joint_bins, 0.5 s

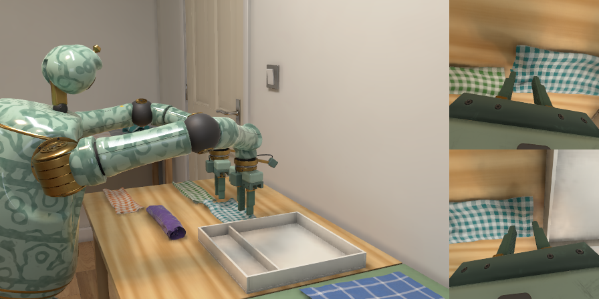R joints 122 13 -116 68 -94 90 13, 637 -98 54, -1 0 -100, 15 -99 0, 34. L joints 116 16 -109 68 -103 93 13, 638 105 43, -1 -1 -100, -14 -99 1, 34. Torso joints 168. Base. Camera 63 -1299 521, 38 90 -21, 92 -39 -1

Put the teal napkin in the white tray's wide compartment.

131 135 129 141 129 125 63 78 132 135 128 141 132 123 65 79 128 128 128 128
